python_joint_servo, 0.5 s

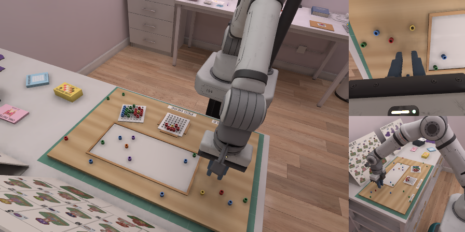R joints -11 35 95 0 51 7, 617 106 55, -1 -1 -100, 6 -100 1, 18. Torso joints 410. Camera 944 99 528, -68 -26 -69, -43 90 8
arm.servo_j([-0.189, 0.611, 1.652, -0.008, 0.889, 0.129])
arm.gripper.move(0.018)
torso.move(0.410)

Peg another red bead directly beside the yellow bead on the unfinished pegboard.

arm.servo_j([-0.234, 0.689, 1.533, -0.003, 0.926, 0.170])
